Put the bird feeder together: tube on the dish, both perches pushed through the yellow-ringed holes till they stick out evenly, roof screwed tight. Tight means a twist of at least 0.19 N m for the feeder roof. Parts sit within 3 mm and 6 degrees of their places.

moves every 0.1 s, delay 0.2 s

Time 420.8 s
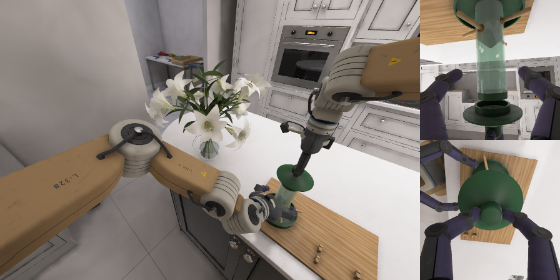C538 R569592331500600500559500581024t500481645i500522646e582503275 L557618322567553552439500579078t500548647i500453647e463552307

R498500499 L503502502
R498501498 L507505505
R498503498 L510507508
R499505498 L513509511500500499500
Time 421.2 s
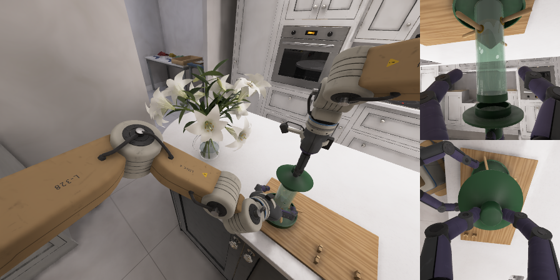C538 R569592331500600500559500581024t500481645i500522646e582503276 L558619322567553552439500579078t500548647i500453647e463552307

R499506499 L515510512e508514493
R499506499 L514510512e508518492
R499505499 L512509509e506519492
R499503498 L507506506e503515494
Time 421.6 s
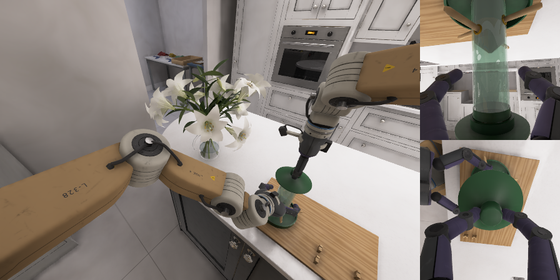C538 R568595331500600500559500581024t500481645i500522646e582505276 L564623327567553551439500579078t500548647i500453647e467556305

L504503503e501511496
L501501501
hold
hold
